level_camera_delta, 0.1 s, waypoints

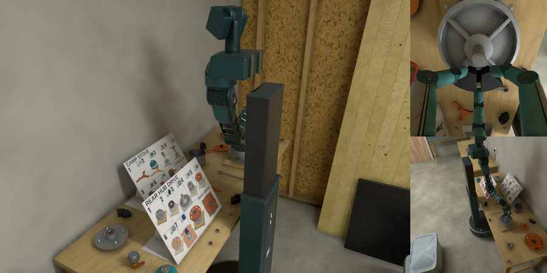R 196 841 1692, 0 100 0, 52 0 -85, 43, tips 0 -29 151, 26 15 151, -27 16 151. Base. Camera 996, -1 42 91, 100 2 0

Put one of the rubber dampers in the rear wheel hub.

R500505501500500500485t499527488i464486480m538478475 B500500500
